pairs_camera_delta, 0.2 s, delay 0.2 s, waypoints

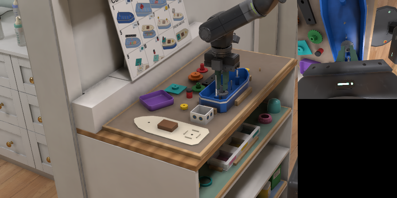R 252 -45 1711, 8 88 47, 82 21 -53, 14. Base. Camera 857, -8 -88 -47

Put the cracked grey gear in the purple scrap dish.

position x=-16 y=-61 z=-32 rotation rx=-0.1 ry=+0.2 rz=-0.1 grip=-14 | base forward=+0 left=+0 turn_left=+0.0
